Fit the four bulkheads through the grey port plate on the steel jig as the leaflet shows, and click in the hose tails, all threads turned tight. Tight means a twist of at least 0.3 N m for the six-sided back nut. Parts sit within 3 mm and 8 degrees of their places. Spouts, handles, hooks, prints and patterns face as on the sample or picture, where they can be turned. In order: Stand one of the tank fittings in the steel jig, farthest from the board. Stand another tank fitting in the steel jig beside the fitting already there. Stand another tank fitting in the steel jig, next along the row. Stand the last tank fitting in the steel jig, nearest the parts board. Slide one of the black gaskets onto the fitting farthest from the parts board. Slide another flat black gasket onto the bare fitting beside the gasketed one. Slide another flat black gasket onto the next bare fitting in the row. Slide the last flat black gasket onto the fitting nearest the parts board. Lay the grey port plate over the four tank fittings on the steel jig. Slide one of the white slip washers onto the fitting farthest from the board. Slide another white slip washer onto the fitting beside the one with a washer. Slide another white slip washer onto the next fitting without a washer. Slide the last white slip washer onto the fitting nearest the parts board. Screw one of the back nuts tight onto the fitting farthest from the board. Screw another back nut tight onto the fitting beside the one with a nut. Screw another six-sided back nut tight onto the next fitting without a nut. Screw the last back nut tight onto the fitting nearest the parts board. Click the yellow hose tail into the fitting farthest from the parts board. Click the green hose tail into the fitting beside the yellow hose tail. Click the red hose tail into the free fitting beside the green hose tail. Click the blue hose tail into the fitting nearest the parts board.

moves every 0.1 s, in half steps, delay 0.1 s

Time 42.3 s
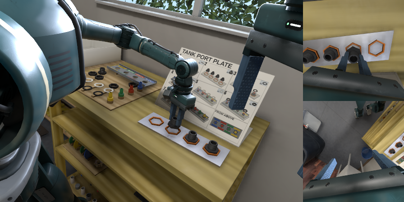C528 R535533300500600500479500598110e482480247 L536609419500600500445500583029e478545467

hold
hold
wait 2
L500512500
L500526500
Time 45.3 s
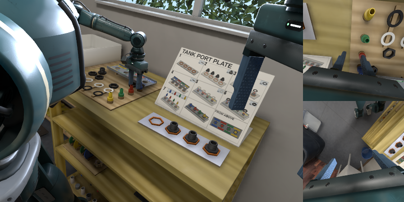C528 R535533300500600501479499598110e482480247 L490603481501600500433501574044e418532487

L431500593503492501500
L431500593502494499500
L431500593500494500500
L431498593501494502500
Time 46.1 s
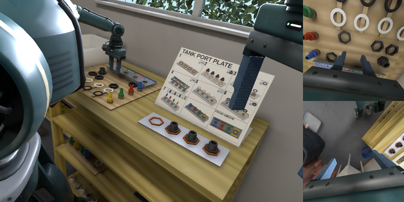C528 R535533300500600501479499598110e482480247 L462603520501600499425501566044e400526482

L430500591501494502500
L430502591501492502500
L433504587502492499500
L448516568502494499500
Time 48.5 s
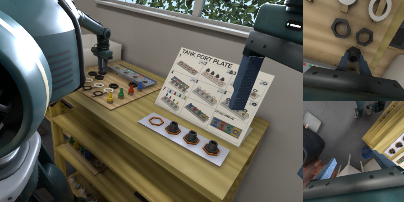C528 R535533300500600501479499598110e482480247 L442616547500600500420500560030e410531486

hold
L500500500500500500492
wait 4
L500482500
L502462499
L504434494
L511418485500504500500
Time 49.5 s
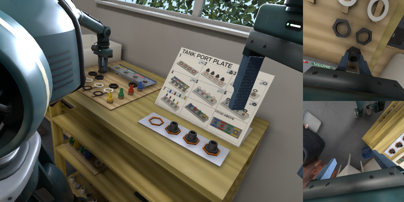C528 R535533300500600501479500598110e482480247 L442612547500600500420500560029e408530485

L528436458500506500500
L550468429500506500500
L563492412498506501500e471496488
L564498410497506499500
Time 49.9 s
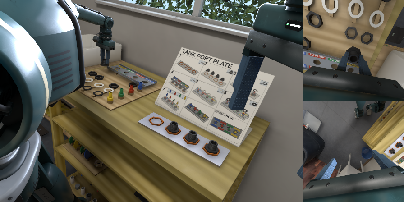C528 R535533300500600500479500598110e482480247 L448600539500600501422499563029e400526482

L561500409497508499500
L561502409500508500500
L564502410500506500500
L565502409497506499500
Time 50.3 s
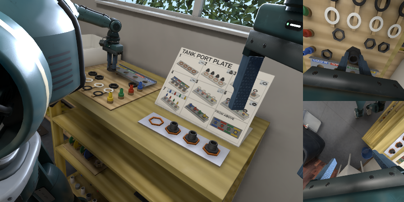C528 R535533300500600501479500598110e482480247 L460599519500600501425499566029e398525481

L563502408497506499500
L561500409499508498500
L562500411500508500500
L564500410498506501500
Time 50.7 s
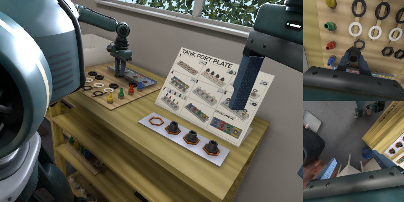C528 R535533300500600500479500598110e482480247 L473599500500600500428500570029e402526483

L563502408498506501500
L563500408499506498500
L563500408499506498500
L563500408500508500500
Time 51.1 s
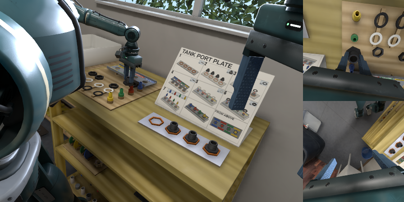C528 R535533300500600500479500598110e482480247 L486599481500600500432500573029e412530486

L564502410498508501500
L562502411498506501500e584518503
L561500409499506498500e592512496
L563498408499506498500e594514490
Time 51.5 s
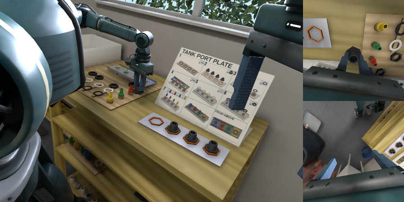C528 R535533300500600500479500598110e482480247 L499600462499600500436500576029e429535487

L561500409500506500500
L561504409498508501500
L560514411499508498500
L551528422499506498500
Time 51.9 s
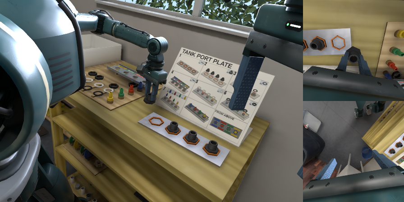C528 R535533300500600501479500598110e482480247 L512599443500600500439500580029e449538484

L533542451500506500500
L516548480500506500500
L503532497
L498512501499502498500
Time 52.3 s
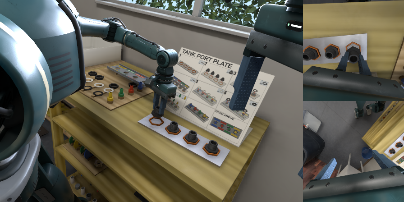C528 R535533300500600501479500598110e482480247 L519607431500600500443499582029e461543479

hold
hold
L500514500
L500526500500502500500
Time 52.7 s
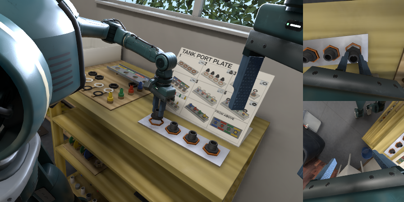C528 R535533300500600501479500598110e482480247 L519609431501600500444500583029e461544479

L500530500
L503522501
L500512500
hold
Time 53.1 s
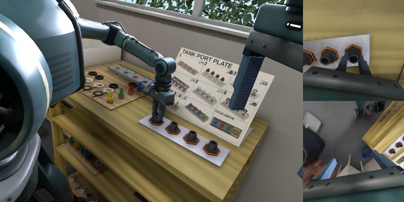C528 R535533300500600501479499598110e482480247 L519614431500600500445500583029e461546478

hold
hold
L500500500500500500512
L500494500
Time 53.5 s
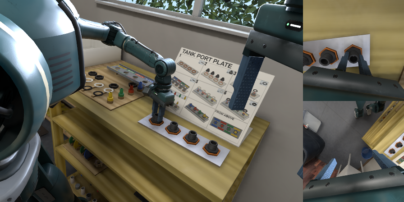C528 R535533300500600501479499598110e482480247 L519614431501600500445500583030e461546478

L500470500
L495446504500498500500
L469446520500494500500
L437458542500490500520
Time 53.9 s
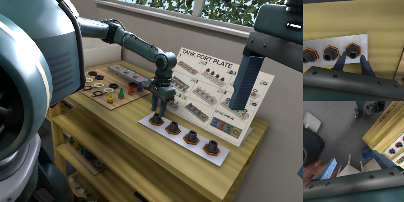C528 R535533300500600501479499598110e482480247 L518607432501600500444500583041e460544479

L413478557500488500500
L405492562500490500500e388468533
L402500561501490502500
L402500561501488502500
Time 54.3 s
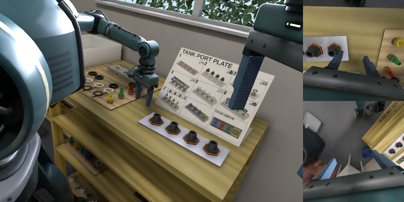C528 R535533300500600501479499598110e482480247 L500603444501600500438500578061e442538486

L403500563501488502500
L401500564500488500500
L401498564500488500500
L401498564501488502500
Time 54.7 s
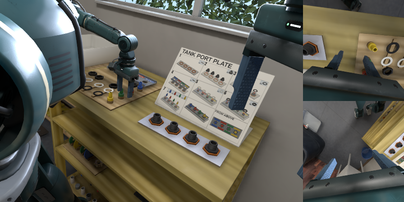C528 R535533300500600501479499598110e482480247 L480603457501600500431501572061e416532487

L401500564501488502500
L401504564501490502500
L408518559501490502500
L420538552500488500500
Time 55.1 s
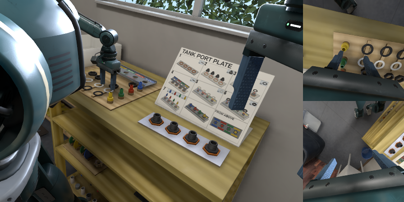C528 R535533300500600501479499598110e482480247 L460604470500600500425500567061e392523478

L451554532500488500500
L478556516501488502500
L497536503
hold
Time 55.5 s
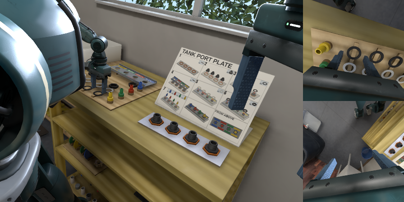C528 R535533300500600501479499598110e482480247 L451614476500600500420500560061e386519475

hold
hold
L500510500
L497518499
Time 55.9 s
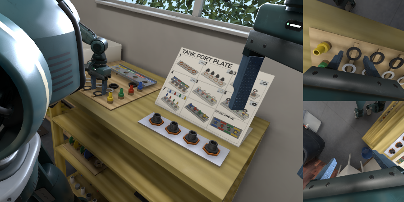C528 R535533300500600501479499598110e482480247 L451615476500600500420500560061e387519475

L497520499
L498516501
L500510500
hold
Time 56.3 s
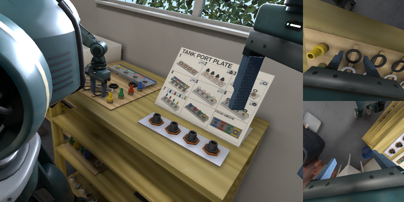C528 R535533300500600501479500598110e482480247 L450619476500600500420500560061e389520476

hold
L500500500500500500483
hold
hold
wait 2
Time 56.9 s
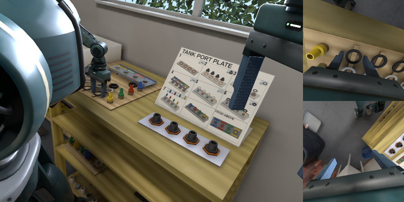C528 R535533300500600501479500598110e482480247 L451619476500600500420500560053e389520477

hold
hold
hold
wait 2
L500482500
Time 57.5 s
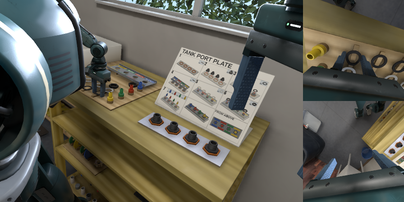C528 R535533300500600501479499598110e482480247 L451619476500600500420500560045e389520477

L502458499e477496486
L507432495e465492480
L515422489e473496483
L542444471
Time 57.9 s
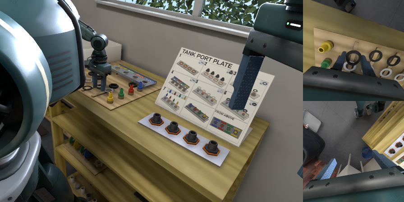C528 R535533300500600501479500598110e482480247 L451609475500600500420500560045e385519474

L569474453
L585494444497500499500
L584500442
L584502442
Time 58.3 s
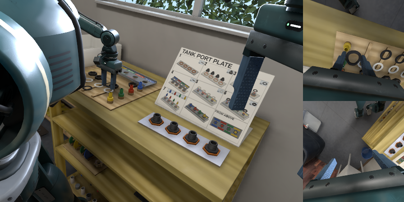C528 R535533300500600501479500598110e482480247 L465603466500600500420500560045e393523479

L584502442
L587500443
L586500442
L584500442
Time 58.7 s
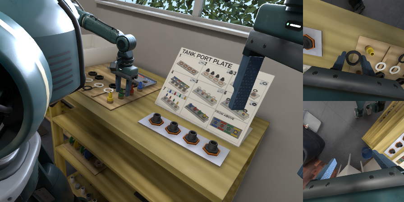C528 R535533300500600500479500598110e482480247 L483603454500600500420500560045e414531486

L582500443
L582500443e607524491
L584502442
L585500444
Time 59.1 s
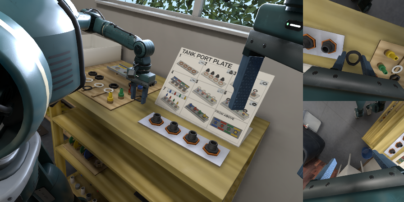C528 R535533300500600500479500598110e482480247 L500603442500600500420500560045e437538486

L582500443
L582500443
L582500443
L583500445
